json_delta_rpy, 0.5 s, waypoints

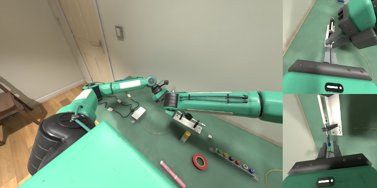R 550 131 64, 56 -1 -83, -83 0 -56, 22. L 555 168 66, -2 -82 -57, -100 3 0, 1. Base. Camera 119 56 553, 57 47 -68, 63 -77 0

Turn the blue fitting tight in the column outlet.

{"right": {"position": {"x": 5.4, "y": 0.3, "z": 0.0}, "rotation": {"roll": 1.1, "pitch": 49.6, "yaw": 0.9}}, "left": {"position": {"x": 0.1, "y": -0.5, "z": -0.2}, "grip": 0.04}}
